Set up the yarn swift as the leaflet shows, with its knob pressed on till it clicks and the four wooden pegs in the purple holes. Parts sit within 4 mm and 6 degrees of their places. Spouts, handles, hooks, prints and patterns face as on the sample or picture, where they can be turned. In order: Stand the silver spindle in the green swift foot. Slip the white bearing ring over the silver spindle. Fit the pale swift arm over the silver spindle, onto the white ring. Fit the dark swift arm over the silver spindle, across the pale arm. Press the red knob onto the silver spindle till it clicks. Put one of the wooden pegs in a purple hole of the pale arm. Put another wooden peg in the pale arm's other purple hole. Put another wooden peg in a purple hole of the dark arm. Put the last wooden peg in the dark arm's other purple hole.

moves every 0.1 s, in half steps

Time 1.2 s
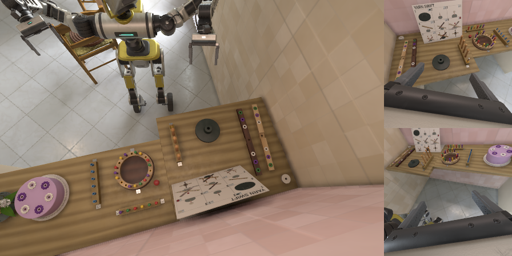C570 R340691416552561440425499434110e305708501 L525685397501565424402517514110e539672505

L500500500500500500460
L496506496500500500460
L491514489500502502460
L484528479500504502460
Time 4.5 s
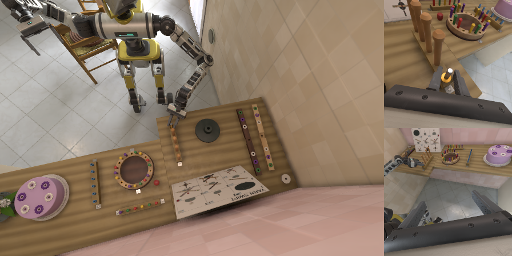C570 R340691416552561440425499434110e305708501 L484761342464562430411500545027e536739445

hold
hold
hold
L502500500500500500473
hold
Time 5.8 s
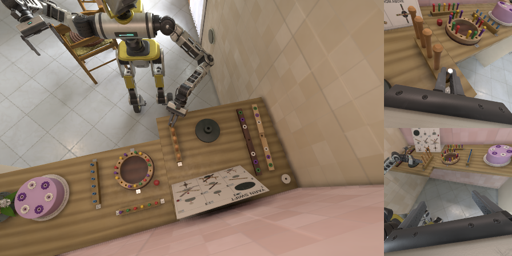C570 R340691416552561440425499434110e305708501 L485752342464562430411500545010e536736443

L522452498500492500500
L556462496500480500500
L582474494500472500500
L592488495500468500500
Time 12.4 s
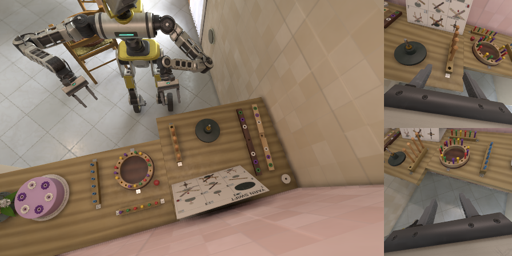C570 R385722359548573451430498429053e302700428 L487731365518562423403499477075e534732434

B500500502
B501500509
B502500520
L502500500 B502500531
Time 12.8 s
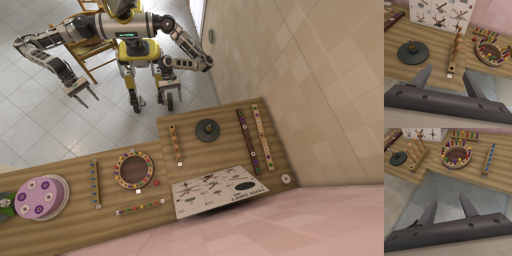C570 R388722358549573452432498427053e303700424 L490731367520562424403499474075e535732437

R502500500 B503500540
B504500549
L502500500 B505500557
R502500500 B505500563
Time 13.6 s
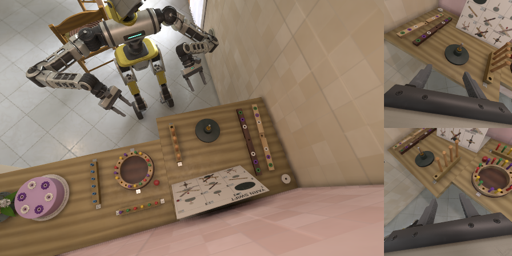C570 R436722350563573473463498407053e333700380 L528731396546562436419499441075e544732478

R500500500 B506501578
B506501576
B506500574
B506500570
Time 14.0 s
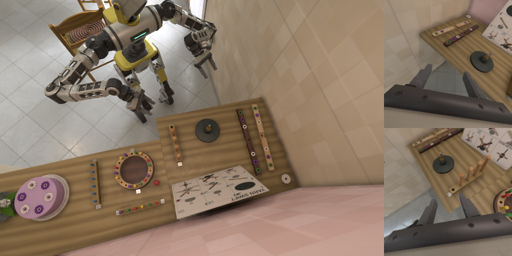C570 R467722354568573489486498401053e359700359 L545731420560562449436499424075e541732504

B505500564
B504500557
B504500550
R498500498 B503501541
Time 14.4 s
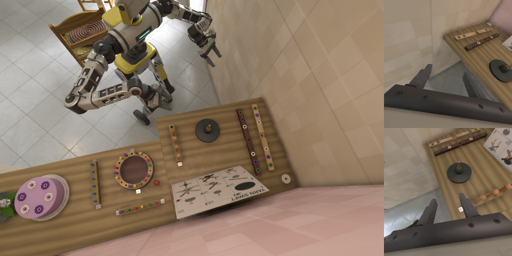C570 R489722362569573501504498400053e382700348 L554731441568562461450499413075e535732523

R498500498 L500500498 B503501531
B502500522
L500500498 B501499512
R498500498 L500500496 B503500503
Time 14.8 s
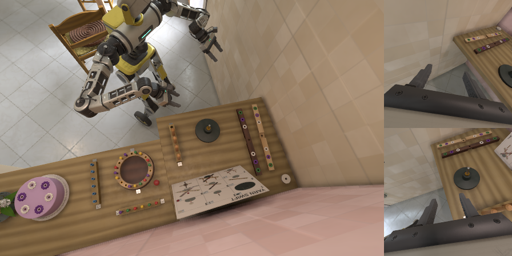C570 R497722366568573506512498401053e392700344 L556731450571562466457499410075e532732530

B511500499
B524500499
B536500500
B546500500
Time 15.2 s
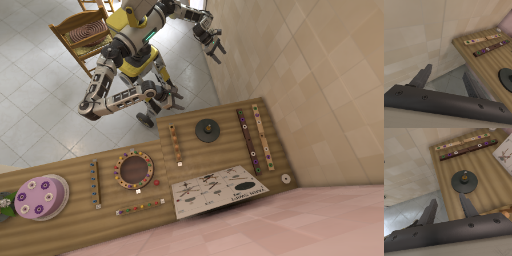C570 R504722361569572506511498401053e399700339 L564731444571561466457499410075e540732524

B554500499
B560500499
B563500500
B562500500
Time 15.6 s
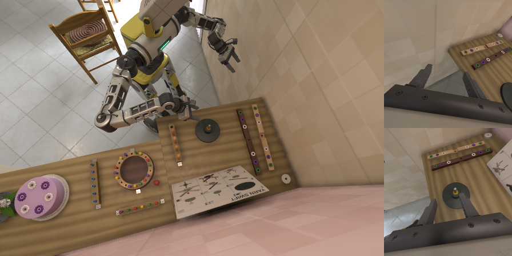C570 R525722346569573506511498401053e420700325 L585731429571562466457499410075e561732509

B559500499
B554500499
B546500500
B537500500
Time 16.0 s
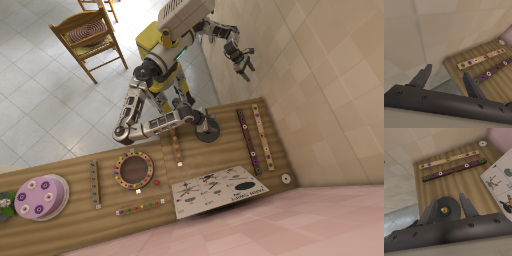C570 R546722332568573506511498401053e440700311 L606731415571562465457499410075e581732495

R498498502500500500500 B526500500
B513500500
B503500498
B500500491
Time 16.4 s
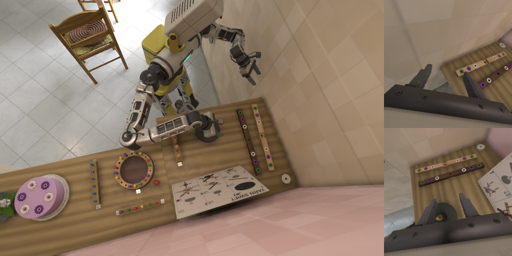C570 R551722328568573506511498401053e446700307 L611731410571562465456499410075e588732491

B500500482
B502500473
R498500498 B503500465
B503500456
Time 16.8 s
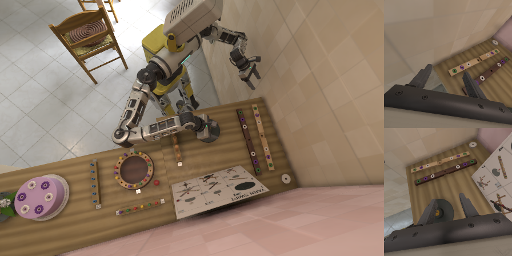C570 R543722322569573501503498400053e436700310 L610731400568562460449499414075e592732482

L498500498 B504500449
R498500500 B504500442
L500500498 B505500436
B505499431
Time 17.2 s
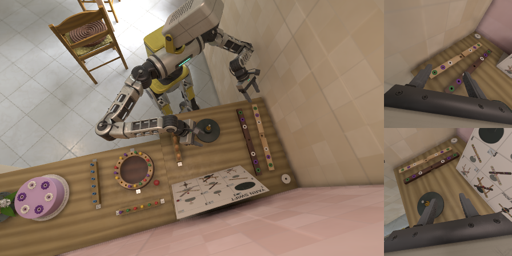C570 R527722313568573490488498401053e417700319 L604731380561562450437499422075e600733460

B505499427
B505500424
R498500500 B505500421
L500500500 B505500420
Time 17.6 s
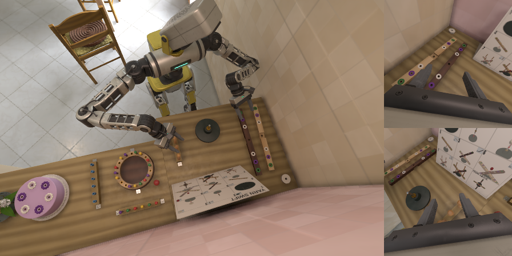C570 R496722304563573473463498407053e393700336 L589731349546562436419499441075e605733430

B505499421
B505499422
B505500424
B505500427
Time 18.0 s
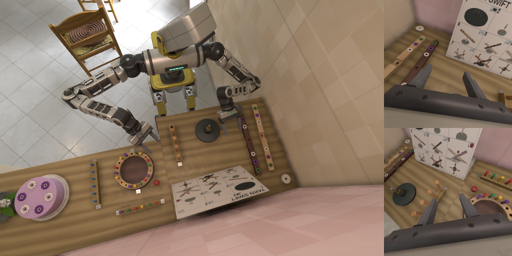C570 R466722303555573459442498419053e374700358 L567731324529562427407500462075e603733399

B505500432
B504500437
B504500443
R502500500 B503500450
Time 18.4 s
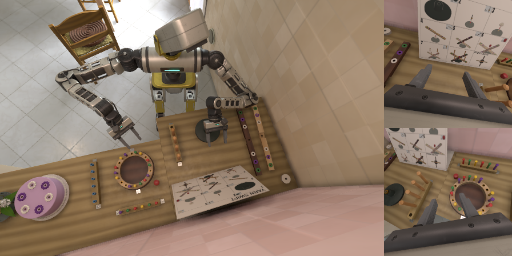C570 R442722308546573449427498432053e363700380 L545731308514562423402499481075e595733375

L502500500 B503500458
B502499466
B502499475
L500500502 B501500484
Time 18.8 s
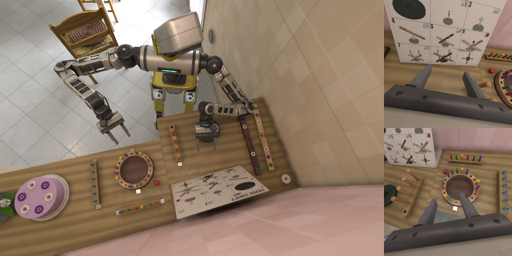C570 R430722312540573444420498440053e359700392 L532731301506562421400499492075e589732362

R504500498 L502500502 B500501493
hold
L502500500
R498500500
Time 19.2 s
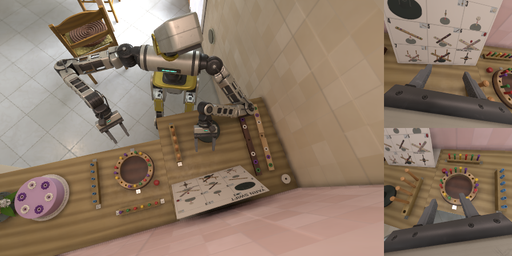C570 R429722312539573444419498441053e359700393 L531731301505562421400499494075e589732361

hold
hold
R506504494 L514504497500498500500e517486509
R513510485502500502500 L529508492500496500500e534472520
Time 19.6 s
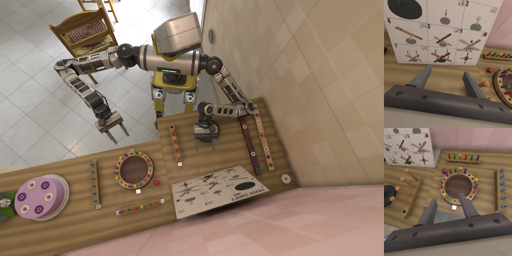C570 R429722312539573443419498441053e359700393 L532731301505562421400500493075e590731362

R524520470506498504500 L547512488500494500500e540474531
R533530457508498505500 L561514483500492500500e543478541
R542538445511498507500 L579520480500488500500
R549540436511498507500 L593524477502486502500
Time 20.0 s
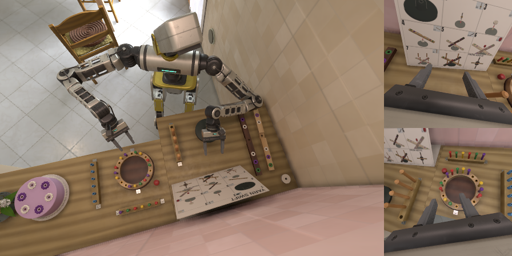C570 R435727305537577448420498440053e365702379 L543734298509562422401500488075e600726371

R553544434511498509500 L600524475502486502500
R553546434511498509500 L600524475500486500500
R553544432511498507500 L601524477500484500500
R553544432511498507500 L601524477500484500500
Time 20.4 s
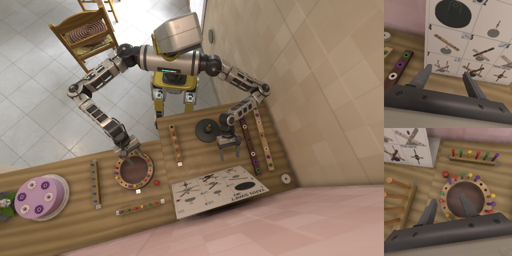C570 R448738288533584457421499439053e380705362 L568740292519562424403499475075e609717383

R553544432511498509500 L600526475500486500500
R551544432511498509500 L600526475502486500500
R551544432511498507500 L599524477502484500500
R549546436511500507500 L599524477500484500500
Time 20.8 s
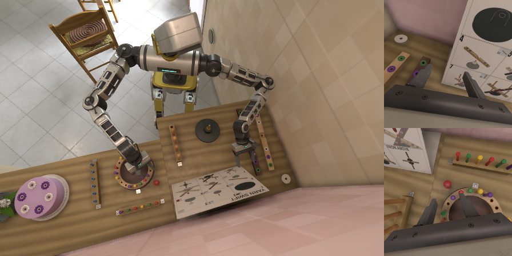C570 R460748273528589465422500437053e400706349 L590746286527563427407499464075e612711389

R540548449508500505500 L601524477500486500500
R527548464504498504500 L601526477500486500500
R512540479502500502500 L599524477502484498500
R503526490 L597524477502484498500
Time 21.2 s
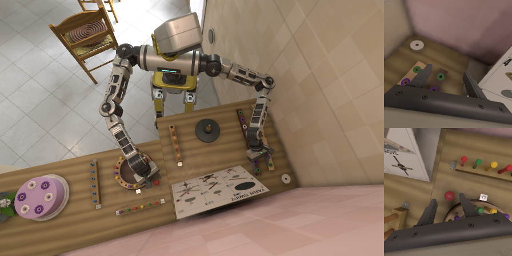C570 R467758265525592470423501437053e417708344 L613751281535564431411500454075e611712389

R500512498 L597524477500486500500
R500504500 L599524477500486500500e488520477
L598524475500486500500
L594524475500486500500
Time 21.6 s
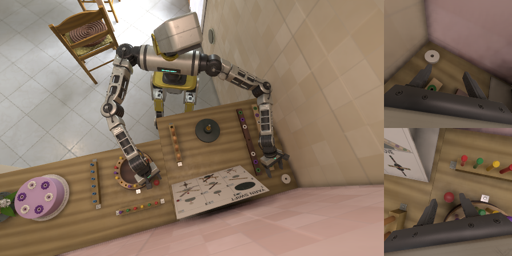C570 R467760265525592470422500437053e418709344 L635757276543564436417499444075e609717383

L581522480500488500500
L565516483500490500500
L547512486500492498500
L533508490500494498500
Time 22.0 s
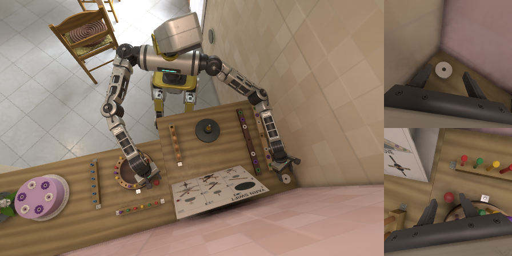C570 R467760264525592470422500437053e418709344 L650761272547564440422499438075e604721375

L518504495
hold
L498500500500500500500
L498500500
R500502500 L500500498
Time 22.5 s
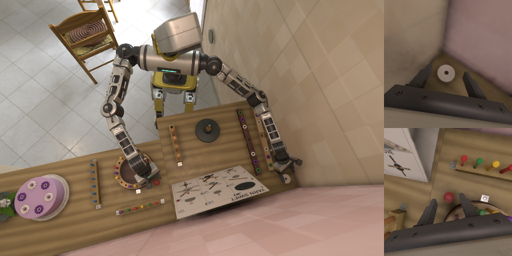C570 R467760264525592470422500437053e418709344 L652762272548564441423500437075e603722373

R502510498500500502500 L502508496
R502520498 L503520492
R506532496 L509532487
R506542494500498500500 L511540487
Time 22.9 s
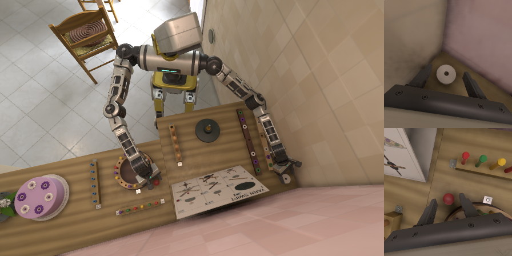C570 R468765264524592470423500437053e420711344 L654767270548564440423500437075e600723370

R506536494 L509536489
R504524496 L506524494
R502512500 L502512496
R500504500
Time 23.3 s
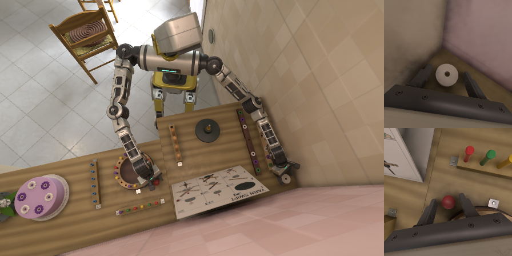C570 R468770263525592470423500436053e423713344 L655771268548564440423500437075e597725365

L500500500
hold
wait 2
R500500500500500500460 L500500500502500500460
R500500500500500500460 L500500500502500500460
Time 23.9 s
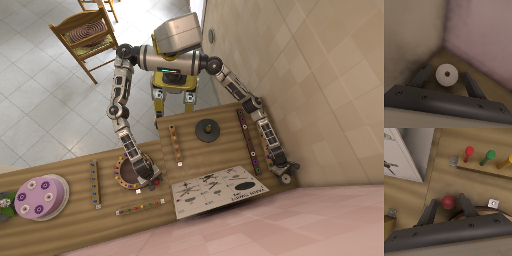C570 R468770263525592470423500436042e423713344 L655771269549564441423500437075e596725365

R500500500500500500460 L500500500500500500460
R500500500500500500490
R500500500500500500490
R500500500500500500490 L500500500500500500460
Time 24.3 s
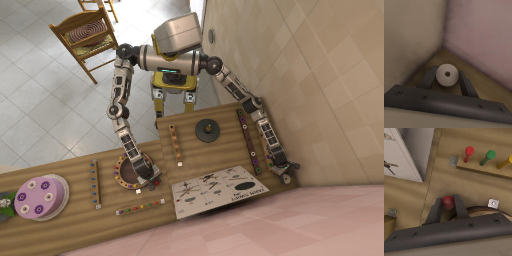C570 R468770263525592470423500436030e423713344 L655771269549564441423500437051e596725365

L500500500500500500490
L500500500500500500490
R500494500 L500494500500500500490
R500484500 L500482500
R498468500 L496466500
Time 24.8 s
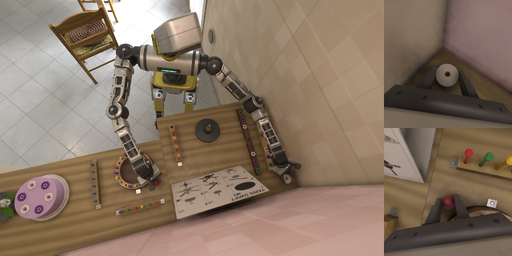C570 R468768263525592470423500436030e423712344 L655769269549564441423500437051e597724365

R498448502 L490448503
R491432511 L481436515
R482424523 L467434537
R471424538500502500500 L450438550
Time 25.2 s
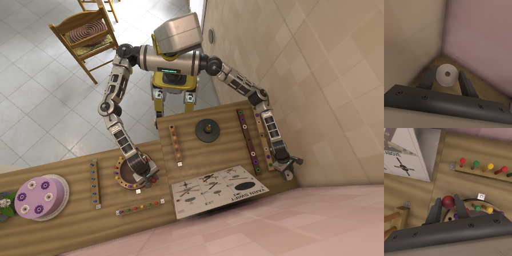C570 R466752266524592470423499437030e416706344 L649755274549564441423501437051e604720374

R460434557500506500500 L432444551500504502500
R451448570502510500500 L417456542500510502500
R446460578502512500500 L404466529500516500500
R446468580502512500500 L395476516500520502500
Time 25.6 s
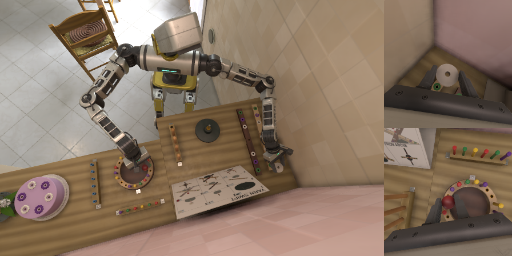C570 R456742280522592468419499442030e396702350 L633746281545564437419500442051e612710388

R444476582502514500500 L390484506500522502500
R444478584502516500500 L390488502502524500500
R444478584502514500500 L388492498500524500500
R444480584502514500500 L387492496500524502500
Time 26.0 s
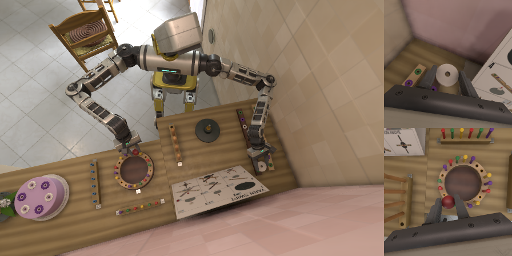C570 R442736301518592466412499452030e379700362 L605743282531564430409500459051e612709389

R444480584502516500500 L389492496500524502500
R446480582500514500500 L389492496500524500500
R451482572502512500500 L389492496500524500500
R462486557502510500500 L389492496500524500500
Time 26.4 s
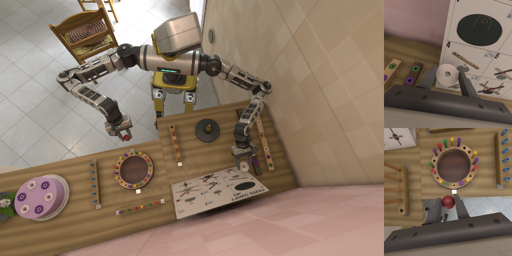C570 R431732317515592464408500461030e367699377 L580741281518565426403500476051e609715383

R475492538502508500500 L389494496500524500500e477530462
R486494521 L389492496500524500500
L390492498500524502500
L388492498500526502500
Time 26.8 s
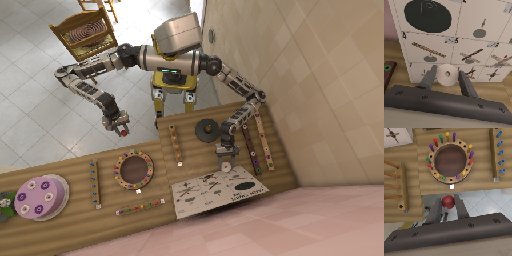C570 R428730322514592464407500464030e364698382 L556740281504565424400500495051e603723374

L390492498500526500500
L389492496500524500500
L389492494500524500500
L397494488500522500500
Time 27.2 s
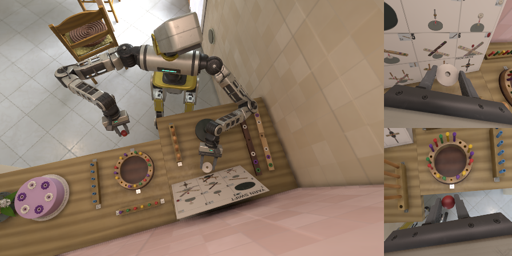C570 R428731321514592464407500464030e364698382 L531738279490565424401500514051e592729362

L416496472500516502500
L439496462500510502500
L467498466500506500500
L488498477
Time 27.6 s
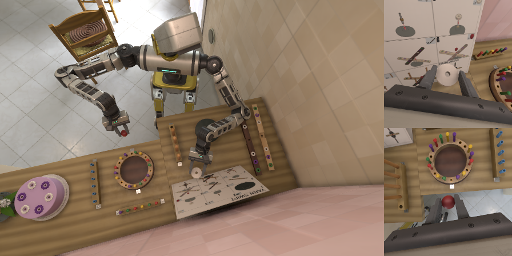C570 R428731321514592464407500464030e364698382 L520737272484565426402500520051e582730353

L497500490
hold
hold
hold
hold
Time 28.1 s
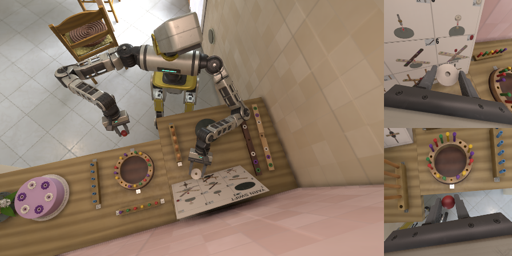C570 R428731321514592464407500464030e364698382 L520737271484565425402500520051e581730353

B495500506
B483500518
B469499532
L504496506498500500500 B458498545
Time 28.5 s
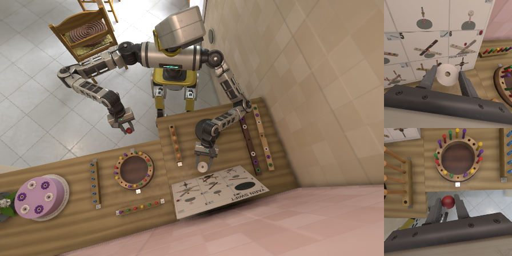C570 R436731327516592465410500457030e367698383 L531737283490565425401500514051e585730365

R502498504 B449498554
B443497561
L502498502 B440496564
B440496564
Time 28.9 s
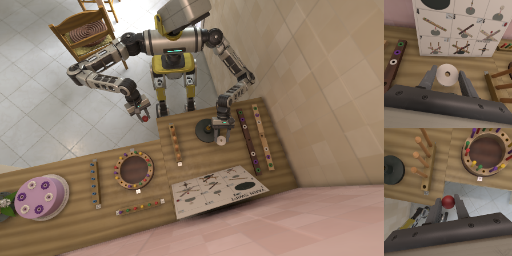C570 R455731345523592469419500441030e376698386 L557737320504564424400500495051e595730409

B444497559
R500500498 B452498552
L498500498 B462498542
B473499529
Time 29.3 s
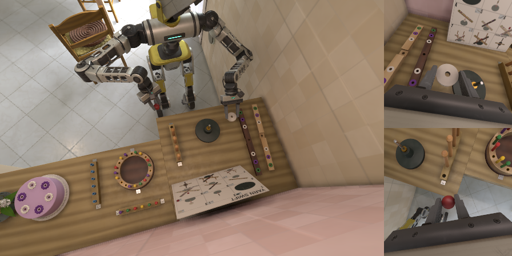C570 R468730361527592472429500430030e384698390 L572737352515564425402500480051e596730448

R498502498 L498502496 B487500514
R498502498 L498502494
hold
hold
